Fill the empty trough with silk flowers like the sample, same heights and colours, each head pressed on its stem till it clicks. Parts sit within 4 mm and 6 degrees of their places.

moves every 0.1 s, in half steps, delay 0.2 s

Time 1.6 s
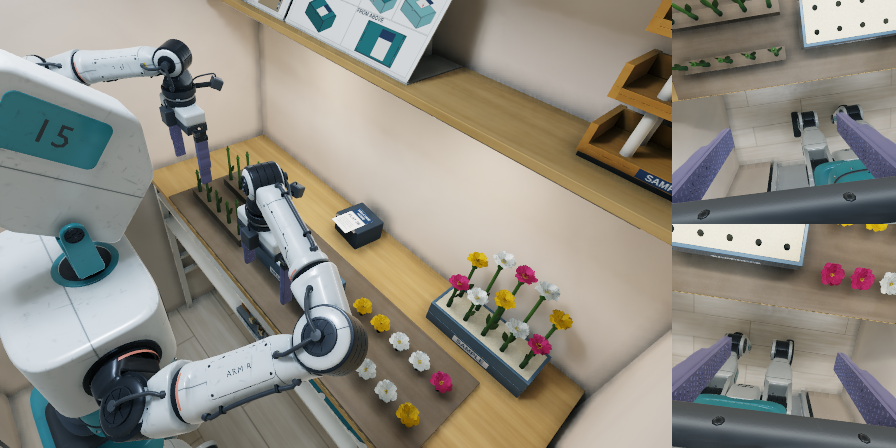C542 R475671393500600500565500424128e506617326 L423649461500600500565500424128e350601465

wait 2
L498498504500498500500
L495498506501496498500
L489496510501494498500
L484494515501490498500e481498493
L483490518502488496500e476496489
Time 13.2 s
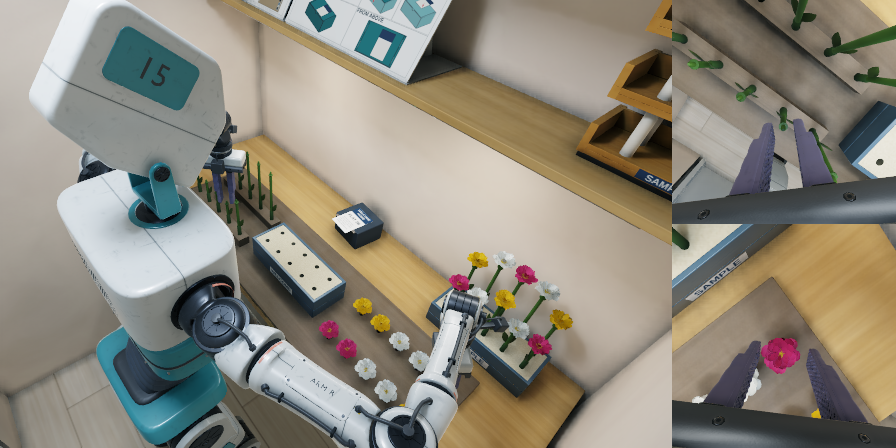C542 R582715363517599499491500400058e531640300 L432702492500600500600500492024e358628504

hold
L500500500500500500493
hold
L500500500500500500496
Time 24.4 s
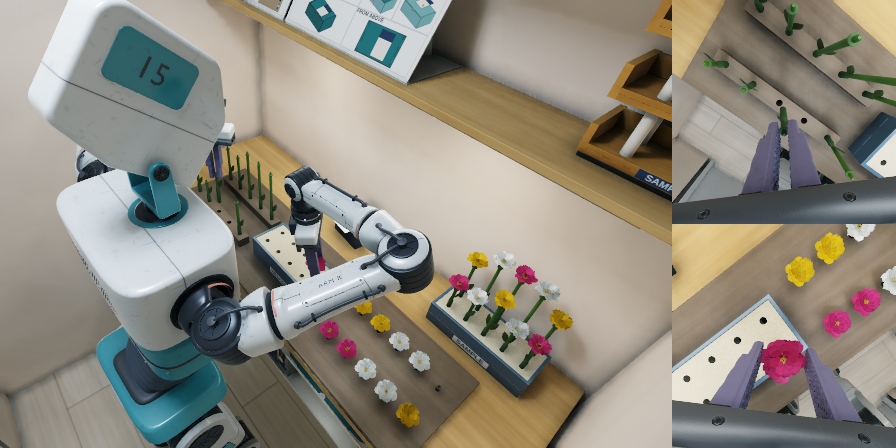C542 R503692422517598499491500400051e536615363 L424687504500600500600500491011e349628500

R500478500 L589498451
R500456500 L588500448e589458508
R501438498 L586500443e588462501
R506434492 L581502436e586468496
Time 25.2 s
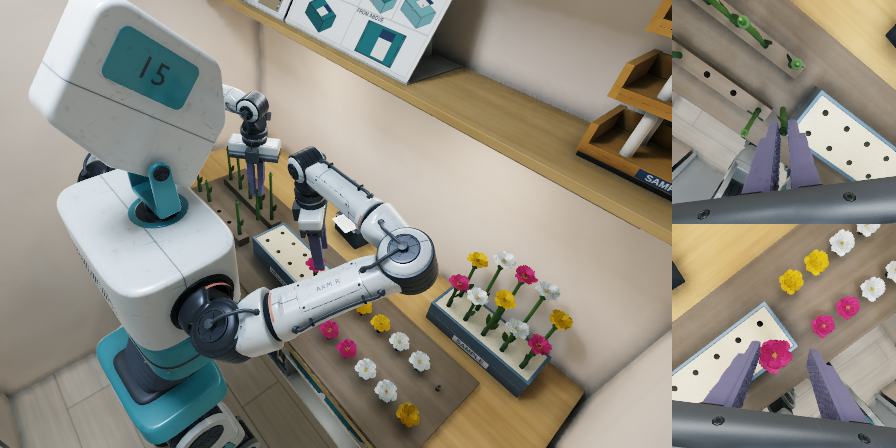C542 R505678419517598498491500400058e535610357 L458682481499600501600501492011e387610502

R558542414 L564500420e583482468
R557548416 L561500421e583486464
R555550420 L561500421e581488458
R554552422 L561502421
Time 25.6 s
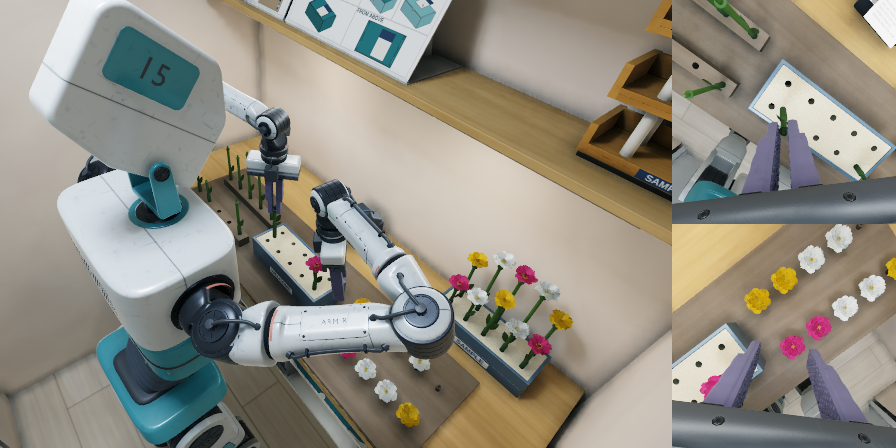C542 R519686399517599499491500400058e539618335 L474682461500600500600501492011e406605496

R555552420 L561506421
R555552420 L559510426
R555554420 L546512444
R554554422 L530512463
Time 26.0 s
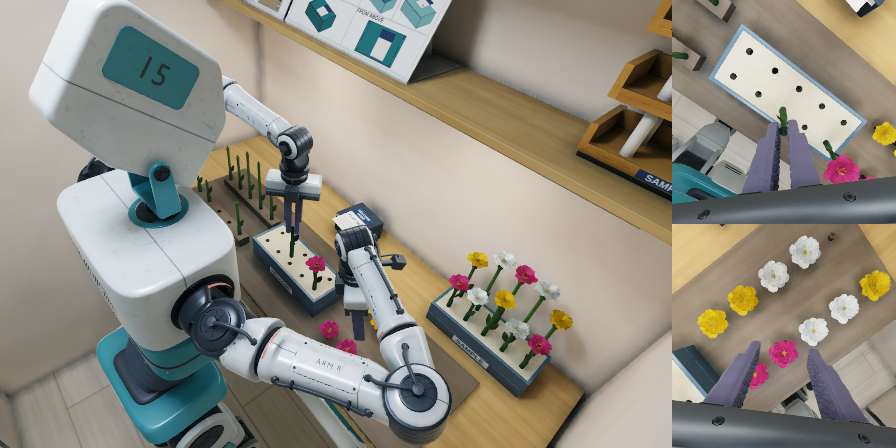C542 R531697382517599499491500400058e536631312 L488683443499600500600501492011e424604486

R554552422 L515508483
R552548427
R541538440
R528526458
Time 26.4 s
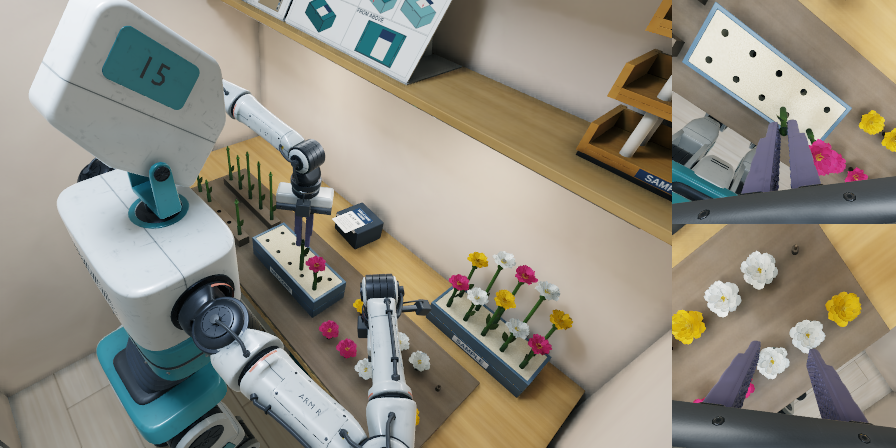C542 R543709364517599499491500400058e524642292 L493685436500600500600500492011e433605479

R516514481
R504504495
hold
hold
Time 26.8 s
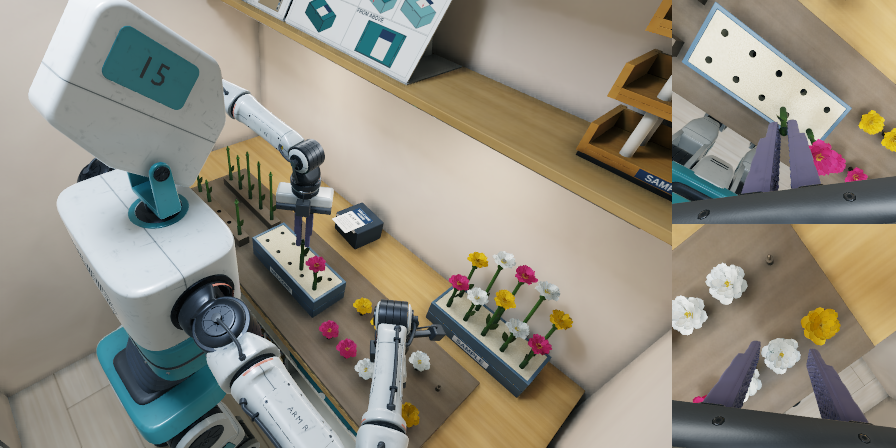C542 R548714356517599499491500400058e517645285 L493685436500600500600500492011e433605480

hold
R496518503 L502500486
R493536506 L504502473
R494544504500498500500 L503506479
R497542501500498500492 L503508493e503496493
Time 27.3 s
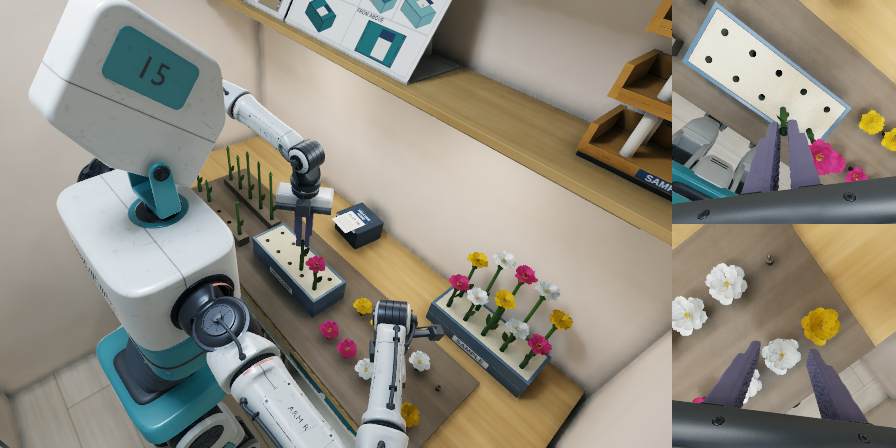C542 R548716357517598498491500400058e517645285 L493685435500600500600500492011e433605479

R500528500 L500514500
R500514500 L500520500
L499530502
L498538499
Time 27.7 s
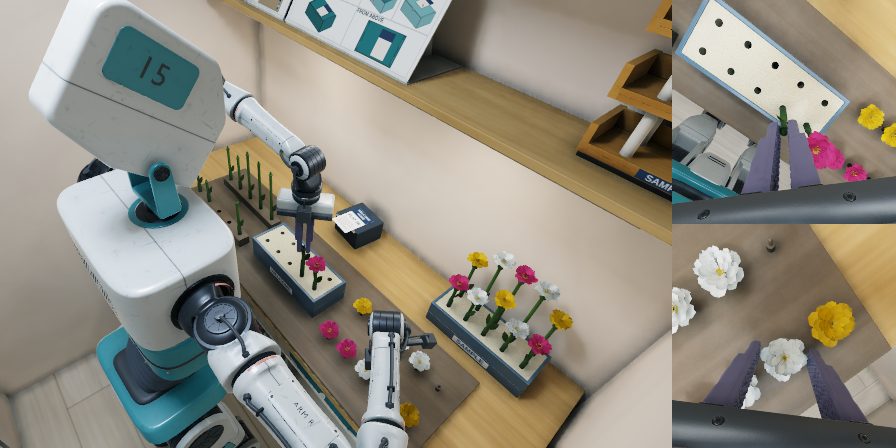C542 R547724357517599498492499400058e519645286 L494686432500600500600500492011e435605477

R500500500500500500492 L498534499
L500526500500500500513
R500500500500500500492 L500514500
hold
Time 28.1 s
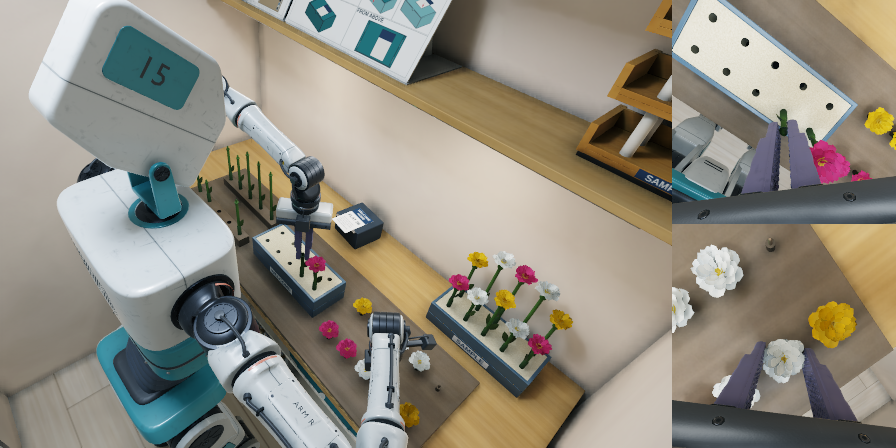C542 R547725357517598498492500400046e519645286 L494694432500600500600500491011e437608478

hold
R502500501500500500492
hold
hold
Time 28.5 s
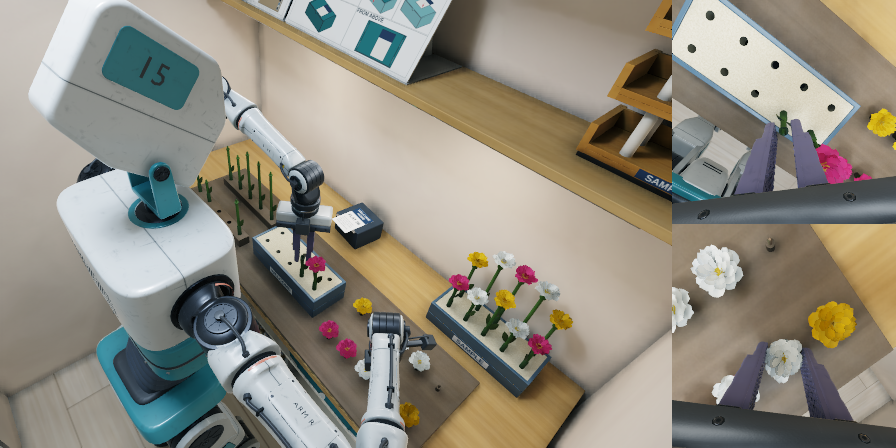C542 R547725357517598498492500400041e519645286 L493696432500600500600500492024e437609478

R500500500500500500492
R499496502 L502494501
R499478502500500500492 L502478501
R501456503 L500460500
